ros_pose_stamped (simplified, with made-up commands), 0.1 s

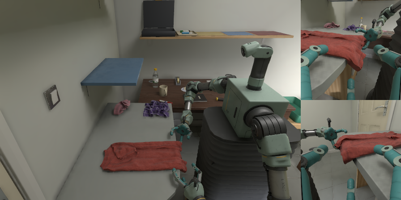R 357 -53 786, 31 95 0, 82 -27 -50, 103, tips 0 -60 147, 52 30 146, -52 30 147. L 357 197 785, 31 -95 -1, -80 -26 55, 103, tips 0 60 146, 52 -30 147, -51 -30 146. Base. Camera 485 809 1543, 6 -88 -48, -100 -6 -2
right_pose: {position: {x: 0.3570, y: -0.0531, z: 0.7857}, orientation: {x: -0.661, y: -0.254, z: -0.443, w: 0.550}}
right_gripper: {position: 0.1035}
right_thumb: {thumb_x: 0.0000, thumb_y: -0.0598, thumb_z: 0.1467}
right_index: {index_x: 0.0518, index_y: 0.0300, index_z: 0.1463}
right_middle: {middle_x: -0.0515, middle_y: 0.0299, middle_z: 0.1469}
left_pose: {position: {x: 0.3574, y: 0.1967, z: 0.7853}, orientation: {x: 0.668, y: -0.237, z: 0.428, w: 0.560}}
left_gripper: {position: 0.1030}
left_thumb: {thumb_x: 0.0000, thumb_y: 0.0597, thumb_z: 0.1464}
left_index: {index_x: 0.0516, index_y: -0.0297, index_z: 0.1468}
left_middle: {middle_x: -0.0514, middle_y: -0.0296, middle_z: 0.1465}
base: {forward: 0.0000, left: 0.0000, turn_left: 0.000}

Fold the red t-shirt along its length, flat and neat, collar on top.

right_pose: {position: {x: 0.3609, y: -0.0418, z: 0.7854}, orientation: {x: -0.661, y: -0.253, z: -0.444, w: 0.549}}
right_gripper: {position: 0.1038}
right_thumb: {thumb_x: 0.0000, thumb_y: -0.0601, thumb_z: 0.1467}
right_index: {index_x: 0.0521, index_y: 0.0302, index_z: 0.1463}
right_middle: {middle_x: -0.0518, middle_y: 0.0294, middle_z: 0.1466}
left_pose: {position: {x: 0.3608, y: 0.1854, z: 0.7851}, orientation: {x: 0.668, y: -0.237, z: 0.428, w: 0.560}}
left_gripper: {position: 0.1037}
left_thumb: {thumb_x: 0.0000, thumb_y: 0.0597, thumb_z: 0.1462}
left_index: {index_x: 0.0522, index_y: -0.0303, index_z: 0.1465}
left_middle: {middle_x: -0.0521, middle_y: -0.0299, middle_z: 0.1462}
base: {forward: -0.0001, left: 0.0000, turn_left: 0.000}
